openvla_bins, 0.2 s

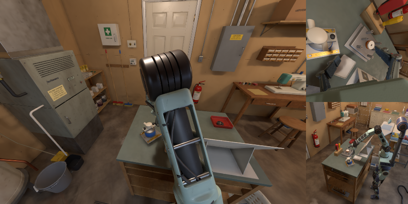R 89 128 794, 31 48 82, 57 -78 24, 124. Base. Camera 740, 0 -83 -56

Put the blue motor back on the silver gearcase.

104 133 121 151 101 161 229 128 128 128
